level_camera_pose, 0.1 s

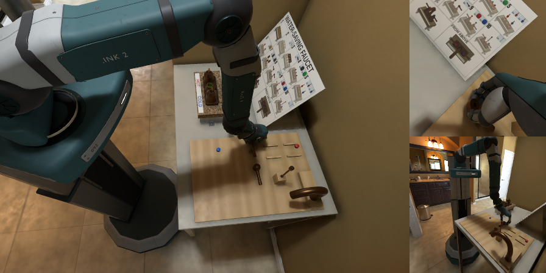R 211 736 374, 0 100 1, 97 0 25, 18, tips 15 28 124, 24 62 126, 6 60 125. Base. Camera 772, 2 88 47, 100 -2 0
R553684344500600501597500525018t500500500i500500500m500500500 B500500500

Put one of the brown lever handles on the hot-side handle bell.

R551675346500600501596500527003t501513497i499492498m500493497
